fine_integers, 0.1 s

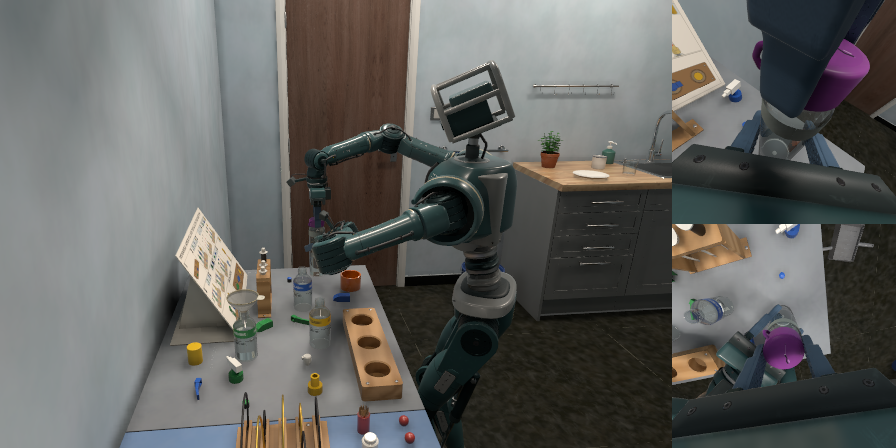R 505 42 229, 0 -1 -100, 50 -87 1, 49. L 513 39 135, 76 -44 -48, -50 -86 0, 54. Base. Camera -165 1419 753, 38 -87 -33, -92 -40 1
50464,4246,22943,30261,8098,-14,4910,51294,3865,13544,24122,-6518,14235,5428,0,0,0

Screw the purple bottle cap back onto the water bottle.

50537,4290,22885,31509,823,-27,3956,51237,3794,13659,23980,-6432,14338,4463,-21,-12,2
